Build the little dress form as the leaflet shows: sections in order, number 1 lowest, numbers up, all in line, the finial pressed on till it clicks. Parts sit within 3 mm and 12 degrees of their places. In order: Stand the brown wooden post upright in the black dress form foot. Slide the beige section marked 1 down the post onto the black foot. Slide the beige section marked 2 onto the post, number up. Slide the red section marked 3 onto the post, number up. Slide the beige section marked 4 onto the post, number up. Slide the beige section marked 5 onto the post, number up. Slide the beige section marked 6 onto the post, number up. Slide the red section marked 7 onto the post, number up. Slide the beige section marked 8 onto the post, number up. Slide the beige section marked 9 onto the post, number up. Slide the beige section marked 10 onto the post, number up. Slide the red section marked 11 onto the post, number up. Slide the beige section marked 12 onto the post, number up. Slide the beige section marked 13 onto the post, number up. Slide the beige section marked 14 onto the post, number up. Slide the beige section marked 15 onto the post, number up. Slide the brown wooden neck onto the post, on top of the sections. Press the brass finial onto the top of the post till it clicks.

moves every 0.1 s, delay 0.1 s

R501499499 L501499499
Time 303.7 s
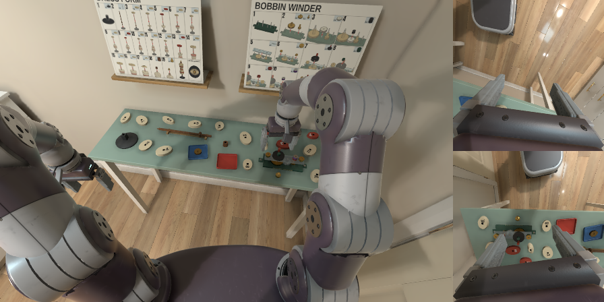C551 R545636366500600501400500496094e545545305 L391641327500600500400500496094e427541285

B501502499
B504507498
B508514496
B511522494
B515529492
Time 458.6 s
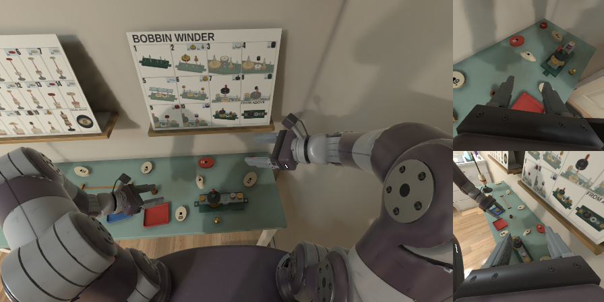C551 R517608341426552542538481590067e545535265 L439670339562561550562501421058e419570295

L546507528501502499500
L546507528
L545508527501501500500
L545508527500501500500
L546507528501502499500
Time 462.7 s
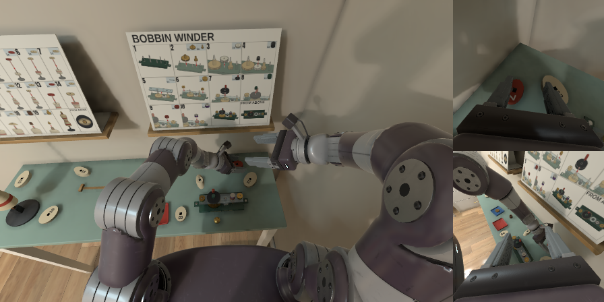C551 R517608340425552542538481591067e545535265 L514688386574560530538500408063e463598327

L491502515500501500500
L496500507
hold
hold
hold
hold
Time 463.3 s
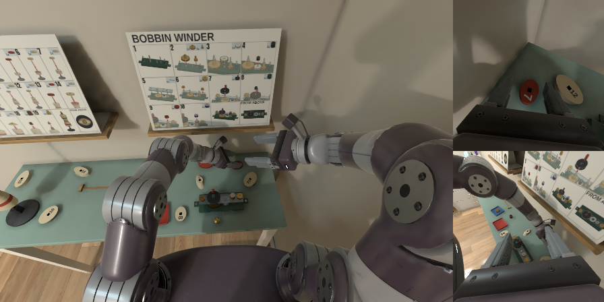C551 R517608340425552542538481591067e545535265 L511689390574560530537499407063e461601329

L501500498
L501502496
L502506496
L504508496
L504509497
L504510499
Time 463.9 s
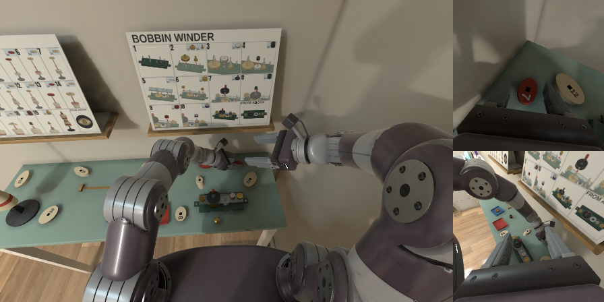C551 R517608340425552542538481591067e545535265 L513692389574560530537500407063e462604329

L503507500
L501503500
L500500499
L500500499
hold
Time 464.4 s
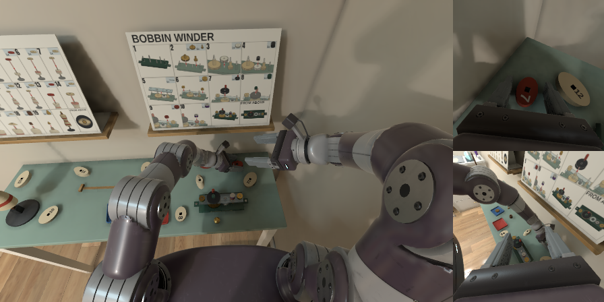C551 R517608340425552542538481591067e545535265 L514695389574560530537500407063e463606329

hold
L499499499500500500497
hold
L500499499501500500497
hold
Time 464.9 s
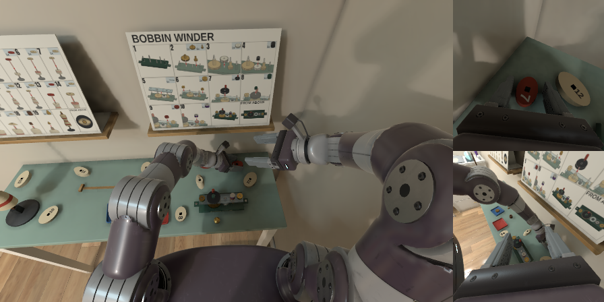C551 R517608340425552542538481591067e545535265 L514695389574560530537500407057e463606329

L500499499500500500497
hold
L499499499500500500497
hold
L500499499500500500497
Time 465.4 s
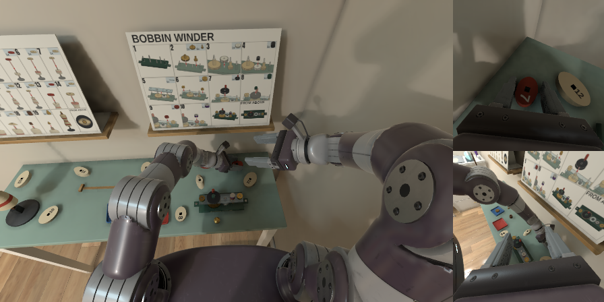C551 R517608340425552542538481591067e545535265 L514695389574560530537500407051e463606329

hold
L500499499500500500497
hold
L499499499500500500497
hold
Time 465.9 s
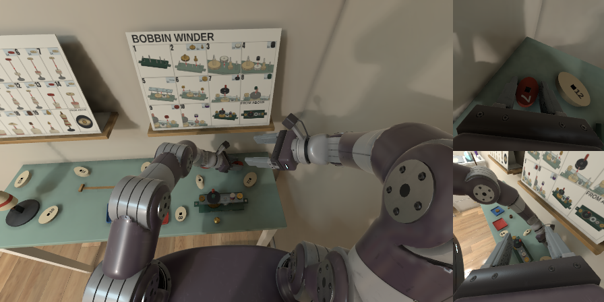C551 R517608340425552542538481591067e545535265 L514695389574560530537500407043e463606329

L500498500500500500497
hold
L500499499
hold
hold
L499495499
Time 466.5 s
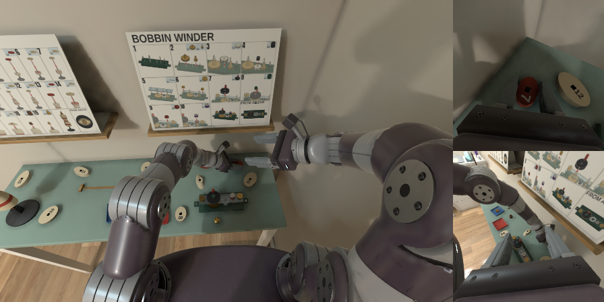C551 R517608340425552542538481591067e545535265 L514695389574560530537500407043e463606329

L499491498
L499485492
L498480484
L496476474500501500500
L494474465500502500500
